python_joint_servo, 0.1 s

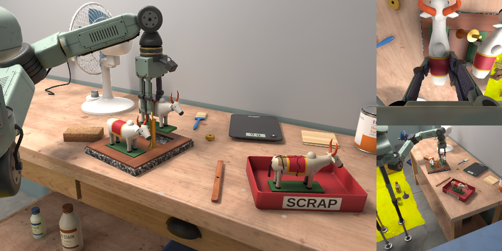R joints -41 109 70 95 68 107 41, 697 -85 121, 0 -1 -100, -98 20 0, 38. Torso joints 580. Base. Camera -98 -557 417, 85 38 -36, 42 -91 2
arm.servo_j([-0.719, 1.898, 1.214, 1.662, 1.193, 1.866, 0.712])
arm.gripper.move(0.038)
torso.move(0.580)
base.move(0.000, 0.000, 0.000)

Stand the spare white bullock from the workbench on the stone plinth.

arm.servo_j([-0.734, 1.873, 1.222, 1.688, 1.207, 1.862, 0.755])
arm.gripper.move(0.030)
